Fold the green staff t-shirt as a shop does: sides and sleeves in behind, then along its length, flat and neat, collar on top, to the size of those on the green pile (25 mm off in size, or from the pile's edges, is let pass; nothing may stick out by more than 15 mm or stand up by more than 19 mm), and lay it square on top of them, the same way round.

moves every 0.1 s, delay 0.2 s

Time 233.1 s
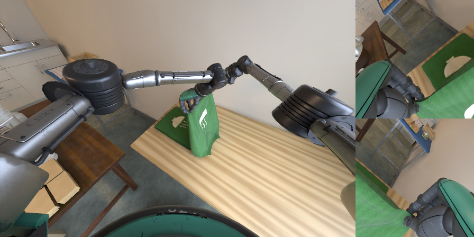C546 R548594405494597523417482553000t519539624i523554627m502547624r488547622l472549609e574545301 L516594359505600496578494438000t505463623i521452625m501445628r487453622l472451609e457534309 E503546

R504487498 L503487499
R503488498 L503488498500501500500
R503490499501500500500 L503490498
R502491499 L502492499
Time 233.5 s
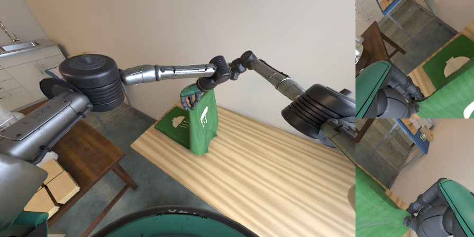C546 R549588405494597524417481553000t519539624i523554627m502547624r488547622l472549609e579544300 L518589358505600496578494438000t505463623i521452625m501445628r487453622l472451609e458532308 E503546

L501495499
hold
hold
hold
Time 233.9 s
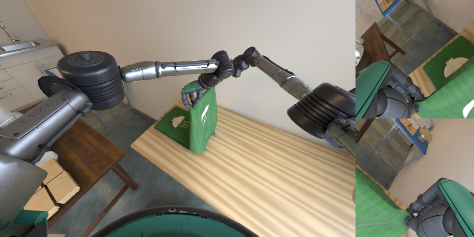C546 R550586405494597525417481553000t519539624i523554627m502547624r488547622l472549609e581544299 L519587358505600496577494437000t505463623i521452625m501445628r487453622l472451609e458531308 E503546

L500499500500500499500
hold
hold
hold
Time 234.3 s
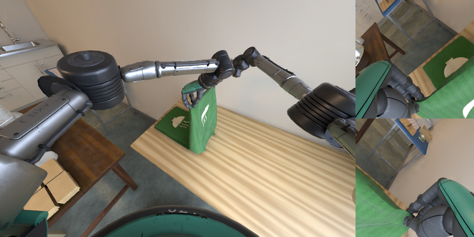C546 R550586405494597525417481553000t519539624i523554627m502547624r488547622l472549609e580544299 L519586358506600496577493437000t505463623i521452625m501445628r487453622l472451609e458531308 E503546

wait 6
R502499498 L501499499 B501501500
R504499497 L504499497 B502503500
R506499496 L506500496 B503506501
R507500495 L507500495 B504507501
R508500494 L508500494 B505509501
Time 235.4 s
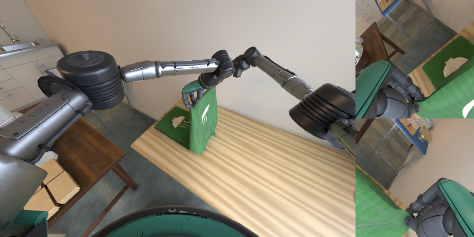C546 R551586404494597525417481553000t519539624i523554627m502547624r488547622l472549609e582544299 L520586357506600496577493437000t505463623i521452625m501445628r487453622l472451609e458531308 E503546

R510500493 L510499493 B506510501
R513500492 L513500492 B507512502
R514499491500501500500 L514499491500501500500 B508513502
R516499490 L515500491 B508514501
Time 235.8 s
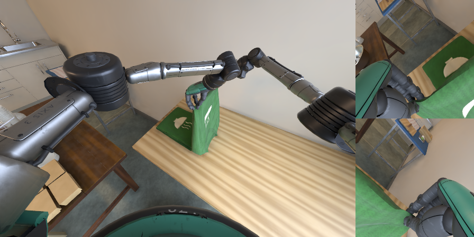C546 R555586401494597525417481553000t519539624i523554627m502547624r488547622l472549609e588545296 L524586355506600496577493437000t505463623i521452625m501445628r487453622l472451609e462531308 E503546

R516499490 L515499490 B508514501
R516500489e517498490 L515499490 B508514502
R516499489e516498490 L515499489e514497495 B509514502
R516499489 L515500490 B509514502
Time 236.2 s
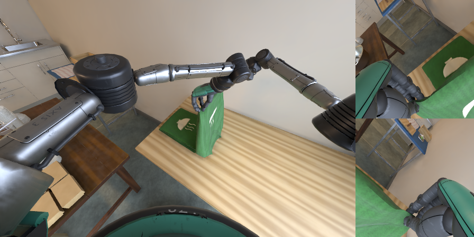C546 R562586397494597525418481554000t519539624i523554627m502547624r488547622l472549609e595546292 L530586351505600496577493436000t505463623i521452625m501445628r487453622l472451609e467532306 E503546

R514499490 L514499491 B508514501
R513500491 L513500492 B507513501
R512499491 L512499491500501500500 B507512501
R512499491 L511499492 B506510502
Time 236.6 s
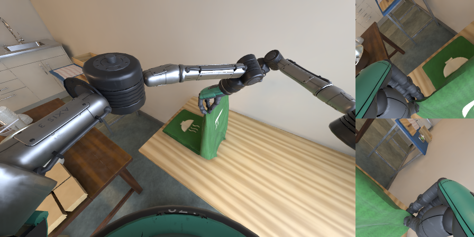C546 R568586393494597525418481554000t519539624i523554627m502547624r488547622l472549609e600546287 L536586347505600496577493436000t505463623i521452625m501445628r487453622l472451609e472531304 E503546

R510499493 L510499493 B505509501
R508500495500501500500 L508500495 B504507501
R506499496 L506499495 B504505501
R504499497 L504499497 B502503501
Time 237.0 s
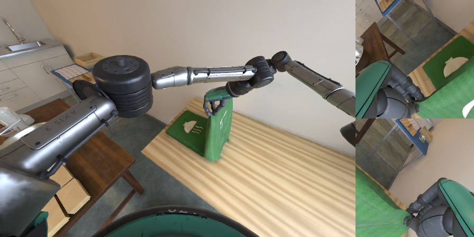C546 R573585390494597525418481554000t519539624i523554627m502547624r488547622l472549609e604546285 L540586344505600496576493436000t505463623i521452625m501445628r487453622l472451609e476532303 E503546

hold
hold
R500499499
hold
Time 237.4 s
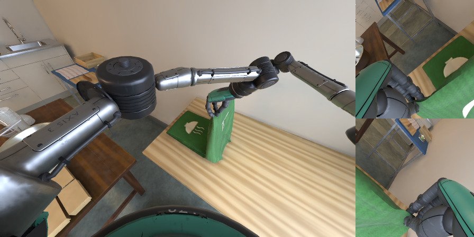C546 R574585389494597525418481555000t519539624i523554627m502547624r488547622l472549609e605546283 L542586343505600496576493436000t505463623i521452625m501445628r487453622l472451609e478532302 E503546

hold
hold
hold
hold
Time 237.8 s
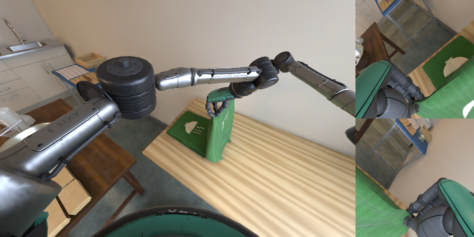C546 R574585390494597525419481555000t519539624i523554627m502547624r488547622l472549609e605546284 L542586343505600496576493436000t505463623i521452625m501445628r487453622l472451609e477532302 E503546

hold
hold
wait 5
R497501503 L497501502500500499500
R494503506 L493503506499500498500
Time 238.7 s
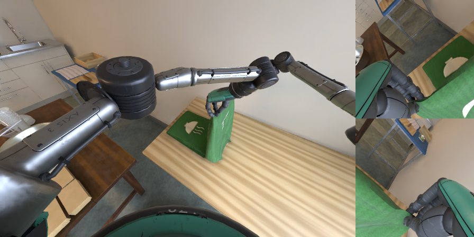C546 R574585390494597525418481555000t519539624i523554627m502547624r488547622l472549609e605546284 L542586343505600496576493436000t505463623i521452625m501445628r487453622l472451609e477532302 E503546

R490505509 L490505509498500497500
R489507511 L488506511498501496500
R487508512 L486508512499501496500
R487509512 L486509512499500496500
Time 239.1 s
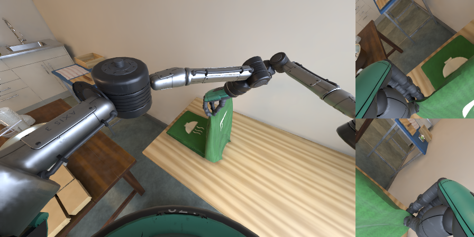C546 R571588393494597525419481555000t519539624i523554627m502547624r488547622l472549609e601547287 L538588347509599494576489436000t505463623i521452625m501445628r487453622l472451609e473533304 E503546

R486510511500500500500 L486511511499500496500
R486512510 L486512510498500496500
R486513510 L485514510498500496500
R487514510 L485514510499501496500
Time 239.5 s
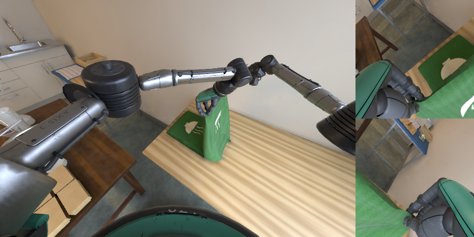C546 R565592398494597525418481555000t519539624i523554627m502547624r488547622l472549609e594548292 L533593351515599492575484436000t505463623i521452625m501445628r487453622l472451609e466535307 E503546

R487515509501501500500 L486515510500501496500
R488515508 L487515509500500496500
R490514507502501500500 L489515507499500497500
R491513506 L490514506499500497500
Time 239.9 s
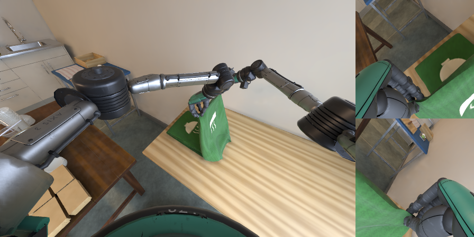C546 R560598402494597525419481555000t519539624i523554627m502547624r488547622l472549609e586550295 L528599355520598491573479435000t505463623i521452625m501445628r487453622l472451609e459539308 E503546

R493512505 L492512505500500498500e491502501
R494510503501501500500 L493510504500500498500
R497506502 L496506502
hold
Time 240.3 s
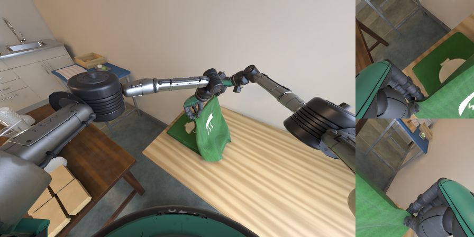C546 R557603404494596527420480556000t519539624i523554627m502547624r488547622l472549609e581552297 L524604358523597490572476435000t505463623i521453625m501445628r487453622l472451609e455541308 E503546

hold
Ri495470485
hold
hold
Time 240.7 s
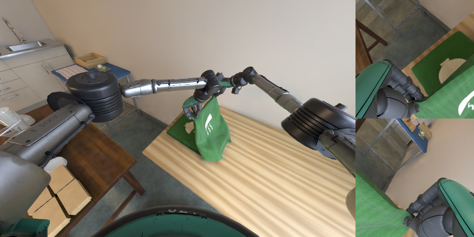C546 R557604404495596527420479556000t519539624i522554627m502547624r488547622l472549609e581552297 L524605358524597490572476435000t505463623i521453625m501445628r487453622l472451609e454541309 E503546

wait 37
R500498500 L500499500
Re502501500 Le499503501
Re504503500 Le498504501
Re506506500 L500499499e497506502
R499498500e507507499 Le497506502
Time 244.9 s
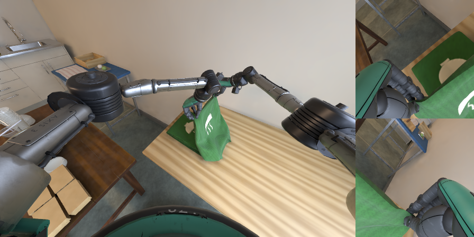C546 R557603404495596527420480556000t519539624i522554627m502547624r488547622l472549609e582552297 L524604358524597490572476435000t505463623i521453625m501445628r487453622l472451609e454541309 E503546

Re508509499 L500498500e497507502
Re509510499 L500498500e497508502
R500498500e509512500 Le497510503
Re509512500 Le497511503
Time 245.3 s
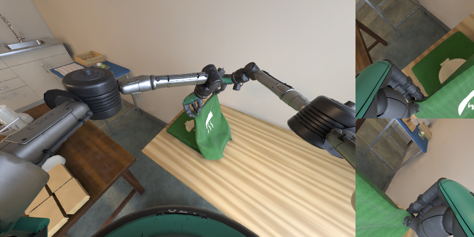C546 R557598404495596527420480556000t519539624i522554627m502547624r488547622l472549609e585550296 L524599357524597490572476435000t505463623i521453625m501445628r487453622l472451609e454539309 E503546

Re509513500 Le497511503
Re509512500 L500497500e497511503
Re508513501 Le498512503
Re507513501 Le498512503
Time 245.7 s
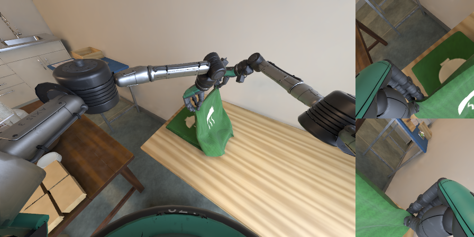C547 R557589402495596527420480556000t519539624i522554627m502547624r488547622l472549609e588547295 L524590356524597490572476435000t505463623i521453625m501445628r487453622l472451609e453535309 E503546

Re507513501 Le498511503
R500498500e507513502 Le498512504
Re507514502 Le498513504
Re507514502 Le499514504
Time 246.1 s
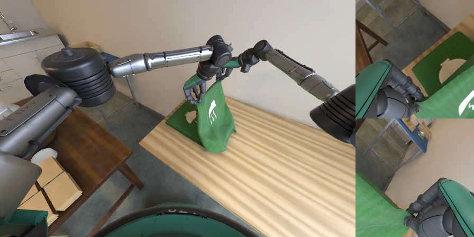C548 R556580400495596527420479556000t519539624i522554627m502547624r488547622l472549609e591543293 L524581354524597490572476435000t505463623i521453625m501445628r487453622l472451609e452531308 E503546

Re506514502 Le499513504
Re506513503 Le499512504
R500499500e506514503 L500499499e499513505
Re506515504 Le500515505
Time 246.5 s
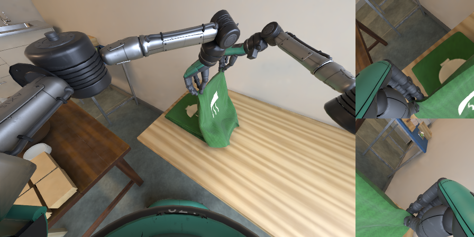C550 R556570397495596527420479556000t519539624i522554627m502547624r488547622l472549609e594539291 L524571351524597490572476435000t505463623i521453625m501445628r487453622l472451609e452526307 E503546

Re505516504 Le500515505
Re504514503 L501500500e500512504
R500499500e503511503 Le501510503
Re502508502 Le500508503
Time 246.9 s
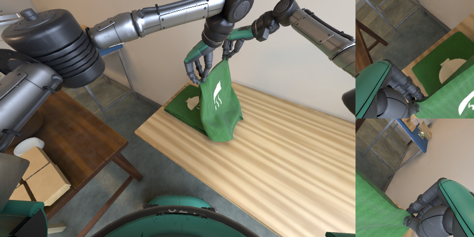C552 R556559393495596527420479556000t519539624i522554627m502547624r488547622l472549609e596534289 L523560347523597490572476435000t505463623i521453625m501445628r487453622l472451609e452521305 E503546

R499501499e502507502 Le500508503
Re501506503
R500502500 L500502500
hold
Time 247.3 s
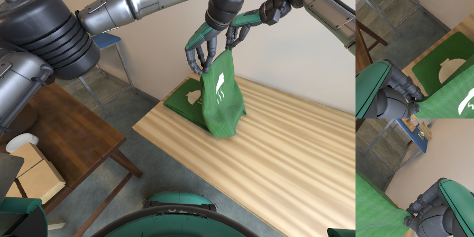C553 R556553391495596528420479556000t519539624i522554627m502547624r488547622l472549609e597531288 L523554345523597490572476435000t505463623i521453625m501445628r487453622l472451609e452518304 E503546

hold
L499501499
L499501500500500499500
R500501500
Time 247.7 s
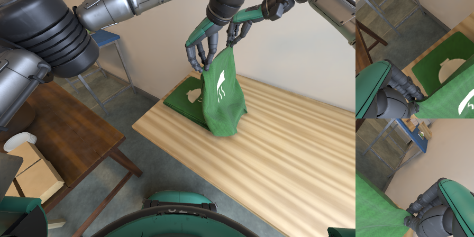C553 R556552391494596527420479556000t519539624i522554627m502547624r488547622l472549609e597531287 L523553345523597490572476435000t505463623i521453625m501445628r487453622l472451609e452518304 E503546

L500500500
hold
hold
hold
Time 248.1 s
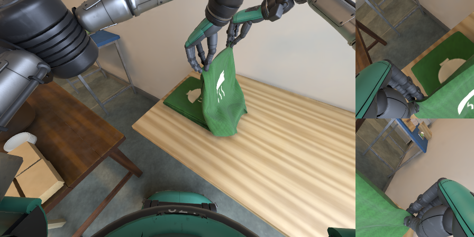C553 R556553391494596527420479556000t519539624i522554627m502547624r488547622l472549609e597531287 L523553345524597490572475435000t505463623i521453625m501445628r487453622l472451609e451518304 E503546

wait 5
R497502502 L497502502
R494504504 L494504504500500501500e495498500
R491506506 L491506506e493496500
R489507507 L489507507500500501500e493494500
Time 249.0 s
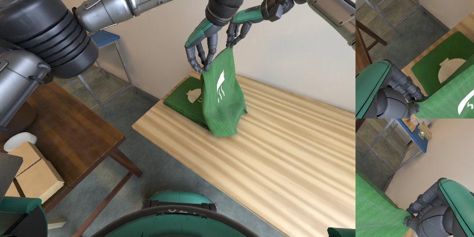C553 R555553391494596527420479556000t519539624i522554627m502547624r488547622l472549609e596531288 L523554345524597490572476435000t505463623i521453625m501445628r487453622l472451609e451518304 E503546

R488507508 L488508508e490493499
R487510508 L488509508500501501500e491494499
R487511508 L487510508e490499500
R487511508 L487511508500500501500e492502501
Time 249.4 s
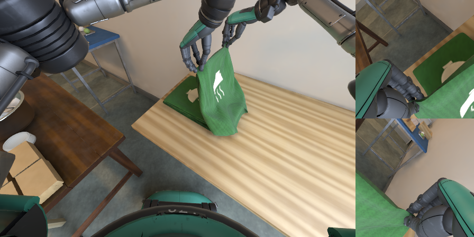C553 R551555394494596527420480556000t519539624i522554627m502547624r488547622l472549609e591532290 L518556348523597490573476435000t505463623i521453625m501445628r487453622l472451609e447515303 E503546

R488512508 L487513508
R488512508 L487512509
R488513508 L488513508501500501500
R489512507 L489512507
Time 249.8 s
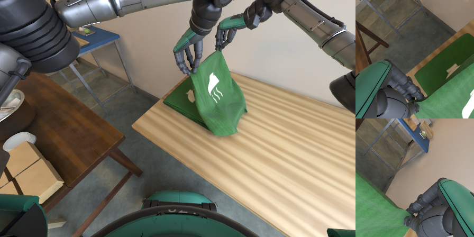C553 R546560398495596527420480556000t519539624i522554627m502547624r488547622l472549609e586533293 L513561351522597490573477435000t505463623i521453625m501445628r487453622l472451609e443516303 E503546

R489512506 L490512505
R491511505 L491511505
R493509504 L492510504
R494507504 L494507504
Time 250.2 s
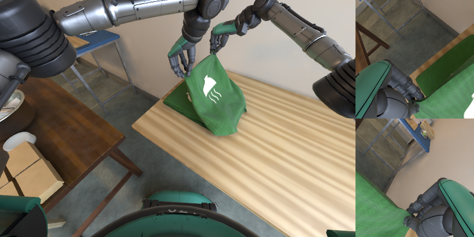C553 R541566400494596527420480556000t519539624i522554627m502547624r488547622l472549609e581535295 L509566354521597491573478435000t505463623i521453625m501445628r487453622l472451609e440519304 E503546

R496504502 L497504502
hold
hold
hold
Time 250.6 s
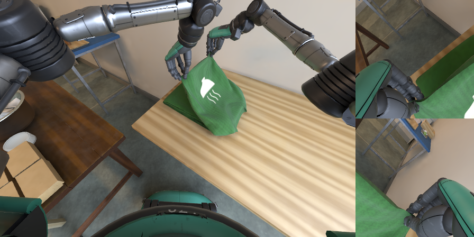C553 R539568402494596527420479556000t519539624i522554627m502547624r488547622l472549609e579535296 L507569356521597491573478435000t505463623i521453625m501445628r487453622l472451609e439520304 E503546

hold
R500500500
hold
hold
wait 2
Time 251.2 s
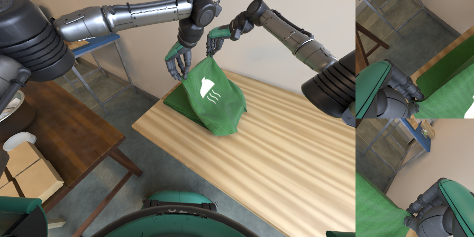C553 R539568402494596527420479556000t519539624i522554627m502547624r488547622l472549609e579535296 L507569356521597491573478435000t505463623i521453625m501445628r487453622l472451609e439520304 E503546

hold
R502499499 L501500499
R505499497 L504500498 B501502501
R509500495 L507500496500501501500 B503504503
R512500494500501500500 L511499495 B505507505
R515500493 L513500494500501500500 B506508507
R519500491500502500500 L517500493500502499500 B507510508
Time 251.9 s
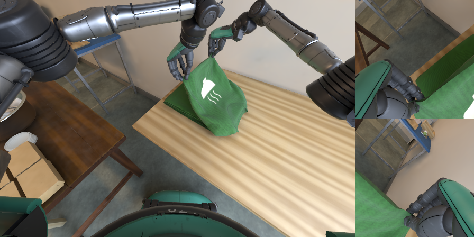C553 R542568400495596528420479556000t519539624i522554627m502547624r488547622l472549609e582536295 L509569354520598491572479434000t505463623i521453625m501445628r487453622l472451609e441520304 E503546

R522499488 L519500490 B508511509
R525499487500502500500e525500486 L522499489500502500500e515496499 B508513510
R525499486500502500500e525499486 L522499489500502500500 B508513510
R525499486500502500500 L522499489500502500500 B509513510
